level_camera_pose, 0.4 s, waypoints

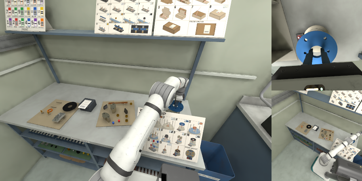R 333 618 649, 0 100 0, 22 1 97, 25. Base. Head -77 36. Camera 780, 0 59 81, 100 0 0
R583655412500600500522501597025 B500500500 E500500

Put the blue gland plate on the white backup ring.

R583656412500600499521501598034 E501500
